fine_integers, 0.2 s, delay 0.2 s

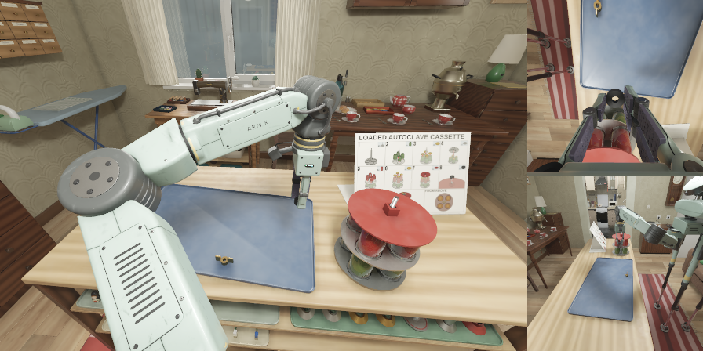R 656 -59 217, 0 0 -100, 100 3 0, 28. Base. Camera 244 7 565, 82 6 -57, 7 -100 0
65633,-5866,21740,-21807,-22584,-35,2796,0,0,0

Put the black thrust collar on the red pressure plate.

64919,-16817,26509,-21832,-22596,-10,75,19,-17,-4
